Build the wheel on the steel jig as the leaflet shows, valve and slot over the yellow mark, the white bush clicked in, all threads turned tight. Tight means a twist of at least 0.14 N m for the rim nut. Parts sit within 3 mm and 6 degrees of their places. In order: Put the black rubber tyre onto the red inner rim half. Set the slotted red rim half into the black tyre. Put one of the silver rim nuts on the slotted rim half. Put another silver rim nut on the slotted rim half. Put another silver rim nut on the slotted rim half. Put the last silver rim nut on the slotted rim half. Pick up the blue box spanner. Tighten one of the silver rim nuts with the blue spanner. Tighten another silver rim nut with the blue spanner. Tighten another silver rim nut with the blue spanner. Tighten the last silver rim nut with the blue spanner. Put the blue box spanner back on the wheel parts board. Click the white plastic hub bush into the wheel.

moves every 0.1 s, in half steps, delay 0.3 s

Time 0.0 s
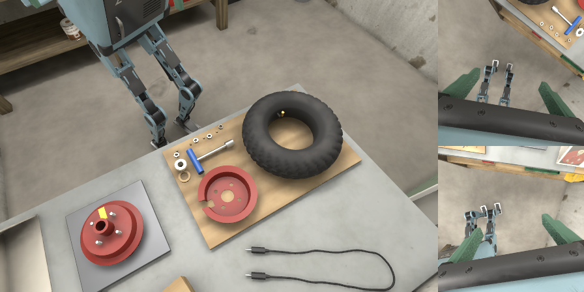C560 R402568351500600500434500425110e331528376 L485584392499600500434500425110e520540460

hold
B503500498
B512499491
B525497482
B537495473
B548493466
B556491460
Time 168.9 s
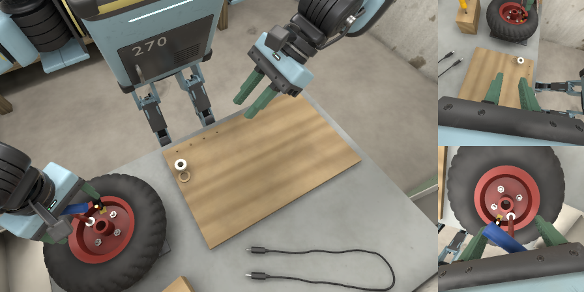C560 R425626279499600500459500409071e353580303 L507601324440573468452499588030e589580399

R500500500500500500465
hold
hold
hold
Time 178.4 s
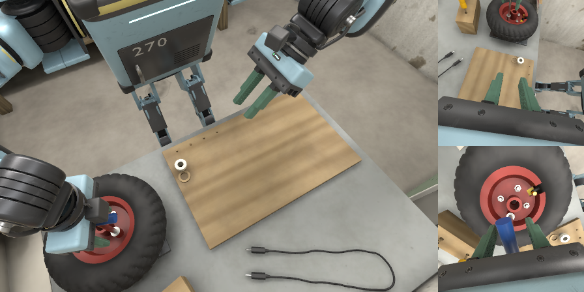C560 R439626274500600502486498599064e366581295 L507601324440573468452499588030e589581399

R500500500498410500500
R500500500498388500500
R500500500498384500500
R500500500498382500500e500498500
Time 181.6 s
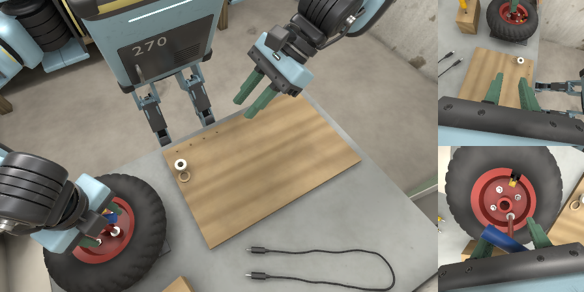C560 R440626274499600501549500587056e367582295 L507601325440573468452499588030e589580399

R500500500500500500468
hold
R500500500500508500500
R500500500500548500500
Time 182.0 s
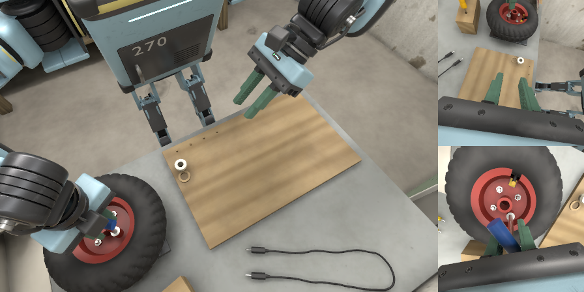C560 R440626274499600501549500587018e367582295 L507601325440573468452499588030e589580399

R500500500500592500500
R500500500500612500500
R498500500500616500500e496494502
R498500500500616500500
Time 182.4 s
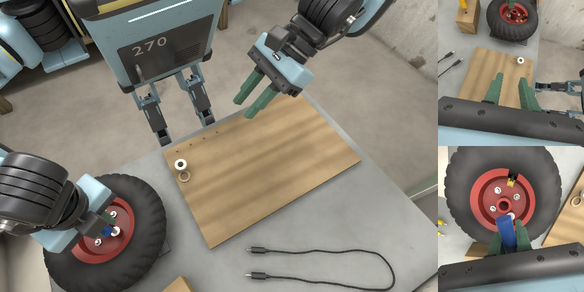C560 R440626274499600501568500573017e367582295 L507601324440573468452499588030e589580399

R500500500500616500500
R500500500502618500500
R500500500502616500500e500496500
R500500500502618500500
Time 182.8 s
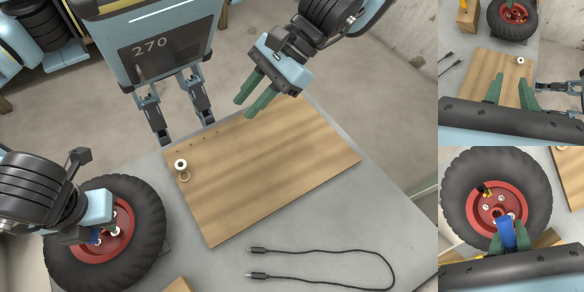C560 R440626274500600500600500496017e366582295 L507601325440573468452499588030e589580399

R500500502500618502500
R500500502500616502500
R500500500502616500500e500494500
R500500500502618498500
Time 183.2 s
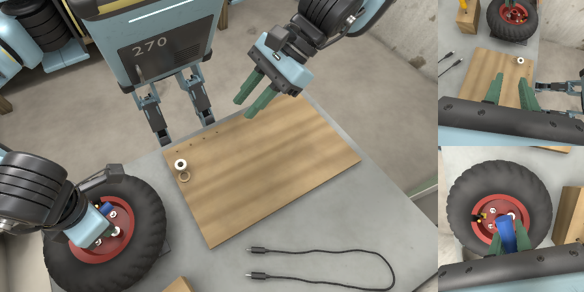C560 R440626274500600500561500421017e367582295 L507601324440573468452499588030e589580399

R500500500502616500500
R500500502502616500500
R500500502500618500500e500496500
R500500502500616500500
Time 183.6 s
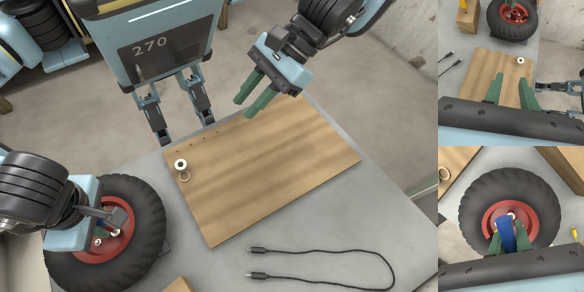C560 R440626274499600500480500402017e367581295 L507601324440573468452499588030e589580399

R500500500502618500500
R500500500502616500500e500498500
R500500502502616500500
R500500502500616500500
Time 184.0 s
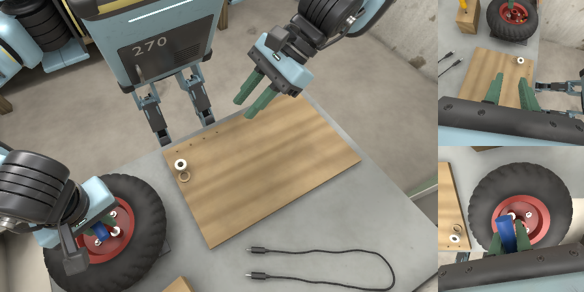C560 R440626274499600500413499451017e367581295 L507601324440573468452499588030e589580399

R500500502500618500500e500496500
R500500500502616498500
R500500500502616498500
R500500500500616500500
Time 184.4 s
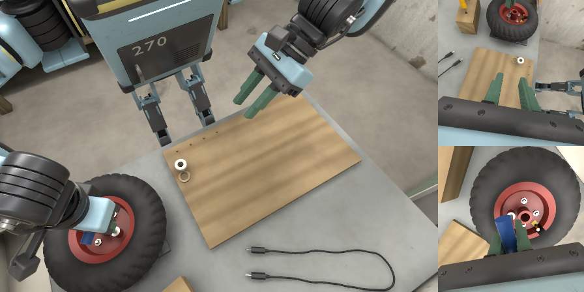C560 R440626274498600500406499535017e367581295 L507601324440573468452499588030e589580399

R500500500500608500500e500496500
R500500500500570500500
R500500500500526500500
hold
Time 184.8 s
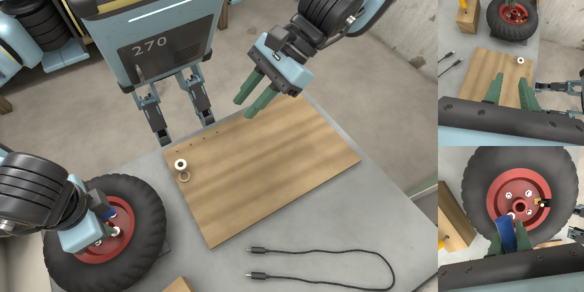C560 R440626274499600500465499594017e367581295 L507601324440573468452499588030e589580399

hold
R500500500500500500540
R500500500500500500540
R500500500500500500537
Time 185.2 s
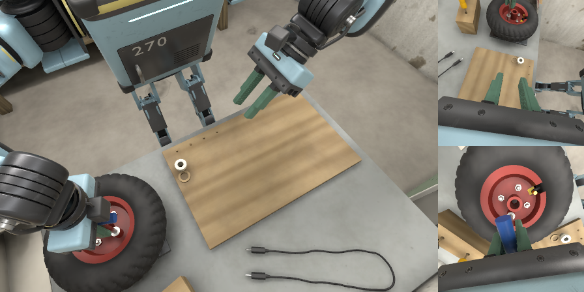C560 R440626274499600500485500599017e367580295 L507601324440573468452499588030e589580399

hold
hold
hold
R500500500500492500532
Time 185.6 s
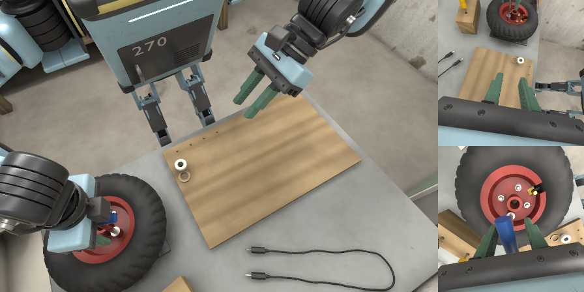C560 R440626274499600500485500599063e367580295 L507601324440573468452499588030e589580399

R500500500500452500500
R498500500500408500500
R500500500500388500500e500498500
R500500500500384500500
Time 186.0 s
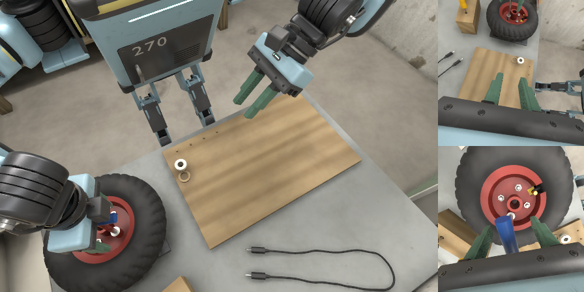C560 R440626274499600500479499598085e367581295 L507601324440573468452499588030e589580399

R500500500500384500500
R500500500500384500500
R500500500500384500500e500498500
R500500500500384500500
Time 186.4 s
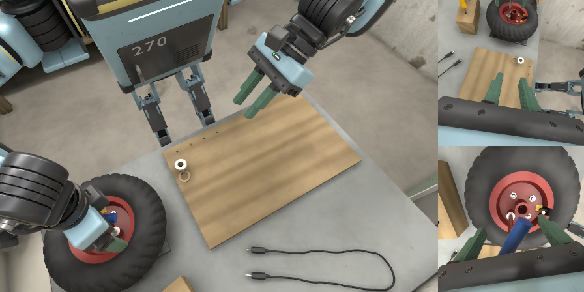C560 R440626274499600501414499551096e367581295 L507601325440573468452499588030e589580399

R500500500500384500500
R500500500500384500500
R500500500498384500500e500496500
R500500500498384500500
